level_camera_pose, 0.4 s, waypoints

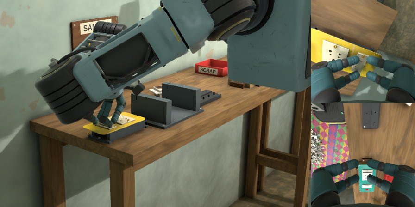R 261 291 1483, 0 100 0, -79 0 62, 14, tips 19 -15 109, 19 15 109, -19 15 109, -19 -15 110. L -122 402 1066, -10 99 5, -32 2 -95, 13, tips 19 14 109, 19 -14 109, -19 -15 109, -19 14 109. Base. Camera 434, 0 31 95, 100 0 0
R565573621500600500421500562014t500500500i500500500m500500500r500500500 L469600517490599505468502405013t500500500i500500500m500500500r500500500 B500500500

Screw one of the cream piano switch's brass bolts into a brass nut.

R565573621500600500421500562013 L470601517490599506469502405004t500495500i500505500m500505500r500495500
